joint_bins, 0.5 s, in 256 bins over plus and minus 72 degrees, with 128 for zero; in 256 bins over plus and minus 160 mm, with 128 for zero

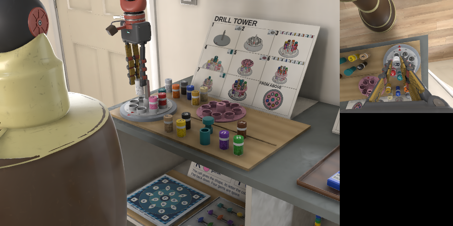R joints -24 12 39 96 0 33 30, 496 209 138, -1 0 -100, 11 99 0, 25. Torso joints 305. Base. Camera -297 -745 550, 64 66 -40, 71 -71 -5

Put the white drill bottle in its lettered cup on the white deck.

128 132 130 126 128 125 128 29 128 128 128 128
